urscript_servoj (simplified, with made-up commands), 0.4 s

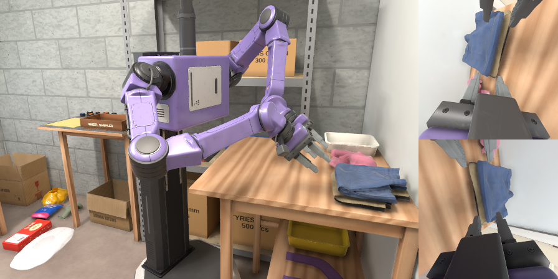R joints 47 38 120 116 -131 -73 -21, 557 -40 99, 68 38 -63, 61 18 77, 36. L joints 138 -1 31 123 -116 -57 78, 521 82 98, 77 5 -63, -62 -18 -77, 36. Torso joints 708. Base. Camera 749 -847 393, -56 78 -28, 81 58 -1
right: servoj([0.8127, 0.6715, 2.0923, 2.0326, -2.2778, -1.2810, -0.3690])
right: rq_move(158)
left: servoj([2.4039, -0.0239, 0.5482, 2.1523, -2.0316, -0.9876, 1.3640])
left: rq_move(156)
set_torso([0.708])
set_base([0.000, 0.000, 0.0000])

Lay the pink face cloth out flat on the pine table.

right: servoj([0.8132, 0.6696, 2.0910, 2.0331, -2.2794, -1.2826, -0.3663])
left: servoj([2.4056, -0.0220, 0.5469, 2.1550, -2.0338, -0.9877, 1.3642])
set_base([0.001, 0.000, 0.1692])
